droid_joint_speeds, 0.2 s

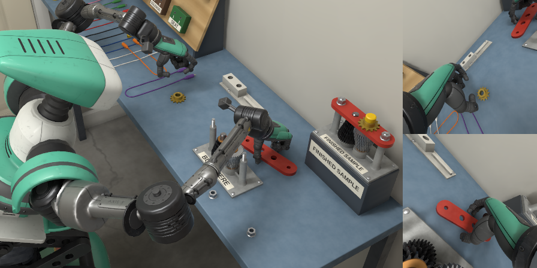R joints -34 135 70 92 98 -55 19, 689 -146 15, 0 0 -100, 89 45 0, 58, tips 15 10 124, 24 83 126, 6 83 125, -10 40 66, -21 39 60. L joints 142 63 -81 128 83 -89 62, 527 163 89, 5 -1 -100, -100 5 -5, 24, tips 16 -20 107, 17 -74 108, 6 -44 75, -10 -41 66, -21 -39 60. Torso joints 28. Base. Camera 206 -1052 1001, 23 70 -67, 95 -31 1

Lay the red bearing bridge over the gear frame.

[0.00, 0.01, 0.00, -0.01, 0.01, 0.00, 0.00, 0.59, 0.000, 0.056, 0.000, 0.000, -0.054, 0.000, 0.000, -0.058, -0.001, 0.000, 0.000, 0.000, 0.000, 0.000, 0.000, 0.00, 0.00, 0.00, 0.00, 0.00, 0.00, 0.00, 0.75, 0.000, 0.000, 0.000, 0.000, 0.000, 0.000, 0.000, 0.000, 0.000, 0.000, 0.000, 0.000, 0.000, 0.000, 0.000, 0.000, 0.000, 0.000, 0.00]
